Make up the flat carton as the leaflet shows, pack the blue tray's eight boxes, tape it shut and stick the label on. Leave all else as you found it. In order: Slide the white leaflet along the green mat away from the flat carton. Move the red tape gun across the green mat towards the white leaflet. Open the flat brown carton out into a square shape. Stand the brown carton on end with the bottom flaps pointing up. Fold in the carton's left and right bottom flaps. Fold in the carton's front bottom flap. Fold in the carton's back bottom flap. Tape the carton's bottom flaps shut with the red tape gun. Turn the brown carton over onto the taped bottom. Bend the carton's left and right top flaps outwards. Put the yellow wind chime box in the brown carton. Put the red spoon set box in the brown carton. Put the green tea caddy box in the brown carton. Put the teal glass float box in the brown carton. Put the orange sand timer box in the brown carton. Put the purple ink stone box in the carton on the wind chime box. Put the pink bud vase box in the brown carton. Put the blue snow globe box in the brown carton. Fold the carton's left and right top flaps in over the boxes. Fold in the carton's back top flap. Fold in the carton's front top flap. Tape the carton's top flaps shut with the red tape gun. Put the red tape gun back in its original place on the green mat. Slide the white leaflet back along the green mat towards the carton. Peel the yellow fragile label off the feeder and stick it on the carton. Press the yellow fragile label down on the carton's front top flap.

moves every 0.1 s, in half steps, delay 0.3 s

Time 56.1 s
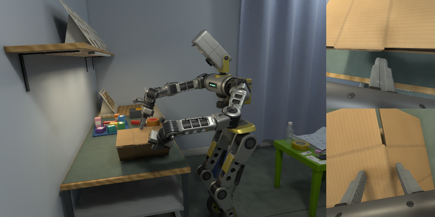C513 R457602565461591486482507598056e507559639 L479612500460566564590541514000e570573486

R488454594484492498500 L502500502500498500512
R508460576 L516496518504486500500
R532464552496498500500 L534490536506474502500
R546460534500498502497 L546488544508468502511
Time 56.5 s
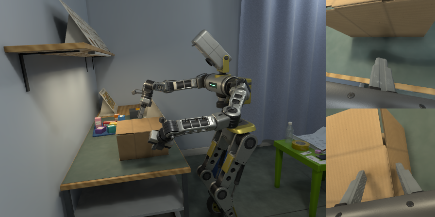C513 R454591584463590475477517596056e505558661 L480612500460566564590541515006e571573486

R560454520500498508497 L554486554510462502500e604470462
R574450506500498514500e506478532 L558486562512458502512
R576450498500496516500e504474522 L560486562514460502500
R570454494502496514500 L554484556512464504500
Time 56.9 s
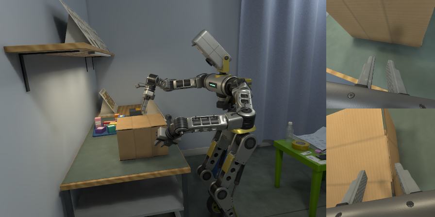C513 R463583593461588473475519595053e506557673 L488610509445562556584541537023e590571478

R562460494502496512500 L546488550510466502511
R554466494500496512500 L538490544510470502500
R546472496500498510500 L534492540510474502500
R542476496500498510500 L532494538508476500500
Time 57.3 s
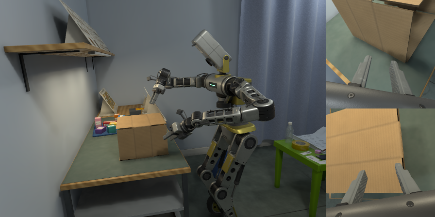C513 R478573592452583472470515594053e506552676 L499607521430557543569538562046e605562475

R540478496500496510497 L526494534508476502504
R534486500500496508500 L514496530510476510500e510526504
R528494502500498508500 L502500526512476516500
R524498502500498508500 L498502524512474516500
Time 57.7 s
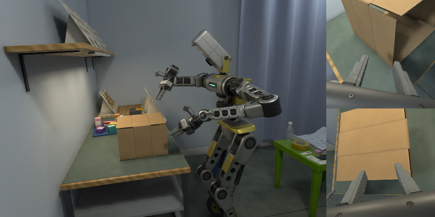C513 R488567592446579470467513594051e506549675 L506605529422554533556535575050e610560475

R524498502498498510500 L498498524512474518500
R522506506496502516500 L492500528514470528500e504606536
R518516512494508524500 L484502532518464536500e510648564
R514528514492512530500 L480502532522458540500e516668596
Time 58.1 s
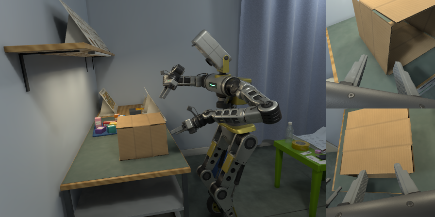C513 R493566592442575469465511593050e506548675 L506605535412542522537534586050e610570477

R506540518488514532500 L478504532522456542500e518662628
R498552522488514534500 L480506532520456544500e517644652
R490568528486516538500 L486504526514468532500e512592620
R484582534486516542500 Le504538556
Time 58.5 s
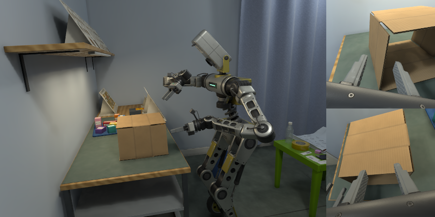C513 R496572595425559470470511595050e506552676 L502606541401514498502526597050e612603496

R482588536484518544500e514572512
R482590536484518546500e516574504
R482590538484518546500e526588504
R484590538484516544500e542602512
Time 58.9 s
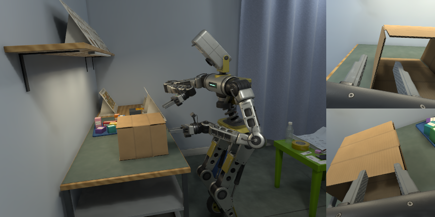C513 R493588602409532475478514597050e509565679 L501607544401500484485519597050e614615512

R492564528490512532500e540582512
R500526512
hold
hold
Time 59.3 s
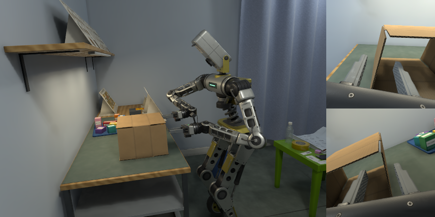C513 R490606609401502484485519597050e516584680 L501606544401500485485519597050e614615512

R498500500
hold
R492500498498500500496 L492500500500500500496
R466500496e508504514 L470500496498498500500
R444500492498498500487e508500518 L448500492496498500489
